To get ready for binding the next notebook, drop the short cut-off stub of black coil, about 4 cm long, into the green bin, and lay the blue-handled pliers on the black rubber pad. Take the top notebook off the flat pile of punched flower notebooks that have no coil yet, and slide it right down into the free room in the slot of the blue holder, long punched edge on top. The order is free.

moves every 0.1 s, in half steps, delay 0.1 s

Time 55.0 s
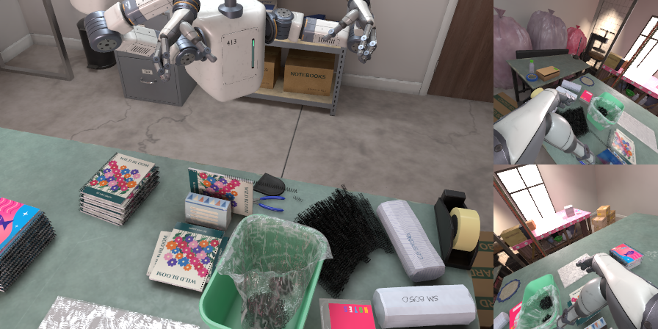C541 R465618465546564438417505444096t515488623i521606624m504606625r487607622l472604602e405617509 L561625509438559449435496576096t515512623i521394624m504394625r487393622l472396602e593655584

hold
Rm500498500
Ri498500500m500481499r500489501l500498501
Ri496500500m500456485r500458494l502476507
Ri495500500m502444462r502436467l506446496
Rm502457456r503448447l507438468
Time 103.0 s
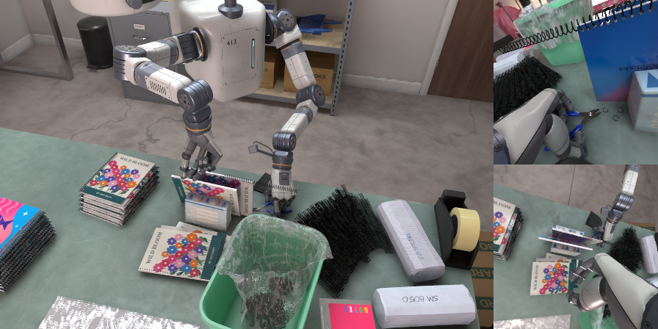C541 R462679441461581456554559560018t515530624i524564625m506563625r490540566l479539559e424629490 L515747473471596494478500597026t516482606i516426607m506456574r490460566l478461559e553701563

Lm500500497r500500497
Lt501492498m500500497r500500497l501500498
Lt501496499i501503500m500500497l501500498
Lt500498499i500502500m500500497r500500497l500500498
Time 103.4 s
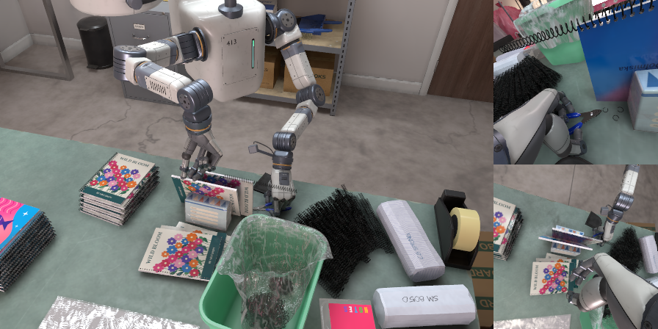C541 R462679441461581456554559560018t515530624i524564625m506563625r490540566l479539559e424629490 L515747474471596494478500597019t516477606i517430607m506456570r490460562l479461556e553701563

Lt500499500m500500497r500500497l500500498
L500494500i500503499m500500497l500500498
L500484500m500500497r500499498l500499498
L500474506
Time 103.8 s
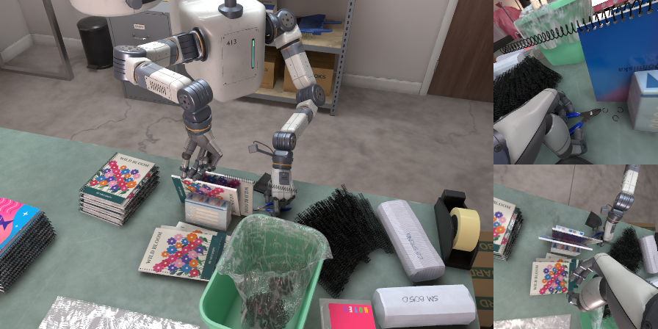C541 R462679441461581456554559560018t515530624i524564625m506563625r490540566l479539559e424629490 L515746474471596493478500597020t517478607i517429608m506456566r490460559l479461553e554701563

L501464516
L504458528m500499499r499499499l500499499e525494513
L505454536e529494519
L503464532t500498499i501504499m500499499r500499499l500499499e522496516
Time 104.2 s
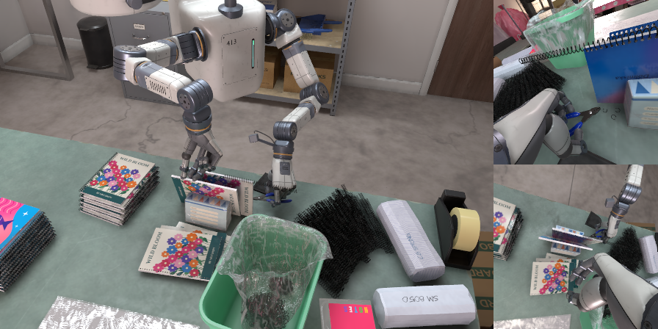C541 R462679441461581456554559560018t515530624i524564625m506563625r490540566l479539559e424629490 L516738478471596493477500597020t517478607i517429608m506456564r490459558l478459552e557700564

Lt500497498i501505498r500499499e509498508
L501498504t500496498i501506498m500500499
Lt500495498i501507497r500499499
Lt500494498i501508497r500499499
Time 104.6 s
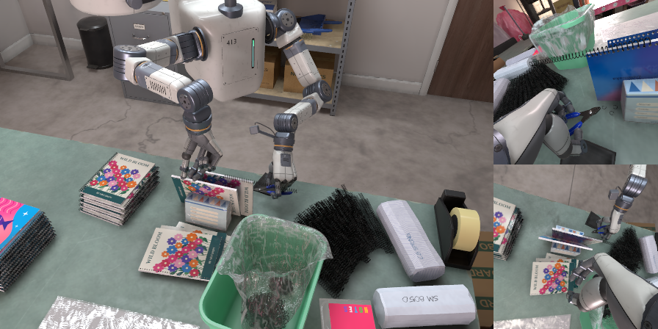C541 R462679441461581456554559560018t515530624i524564625m506563625r490540566l479539559e424629490 L516735481471596493478500597020t517477606i517430607m506455563r490458557l478459551e560699567

Lt500493498i501508497
hold
L500500513t500491498i501509498
L498504540
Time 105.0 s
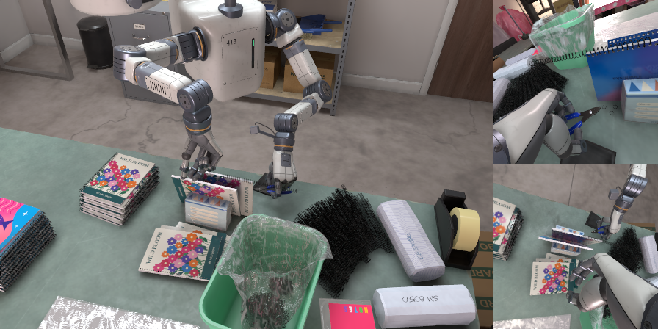C541 R462679441460581456554559560018t515530624i524564625m506563625r490540566l479539559e424629490 L516735481471596493478500597018t517477606i517431607m506455563r490457556l478459551e560699567

L498508563i502510497
L498508570
L499512559
L499522540
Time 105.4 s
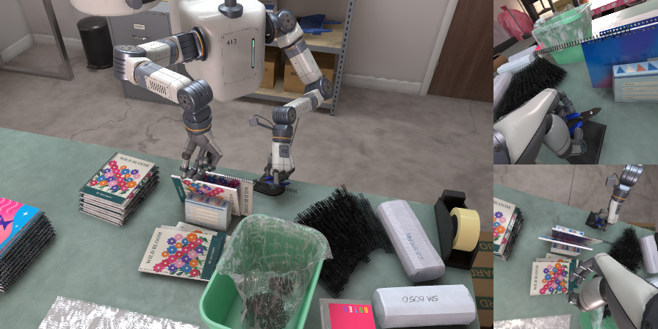C541 R462679441461581456554559560018t515530624i524564625m506563625r490540566l479539559e424629490 L516737494471596493478500597018t517476607i518431608m506455563r490457556l478459551e563702576

L499528523
L499528511
L501526502
L500522500
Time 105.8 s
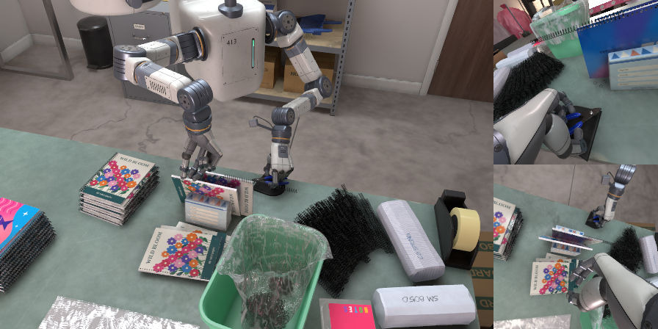C541 R462679441461581456554559560018t515530624i524564625m506563625r490540566l479539559e424629490 L516742499471596493478500597018t517476607i518431608m506455563r490457556l478459551e563704582

L500514500t500494498i500507497
L500506500t500496498i500505498
hold
hold
